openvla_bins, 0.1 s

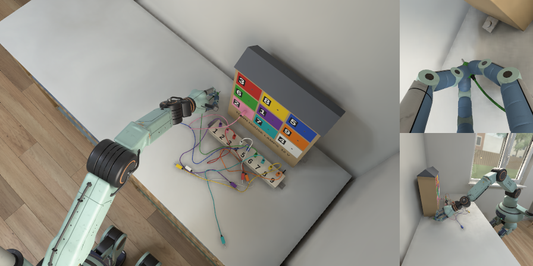R 57 -150 1401, 62 -32 72, -41 65 64, 1, tips 0 -3 144, 11 4 146, -10 3 146. Base. Camera 1284, 1 -38 -92

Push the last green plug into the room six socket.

120 135 115 123 129 125 13 128 128 128 128 128 128 128 128 128 128 128 128
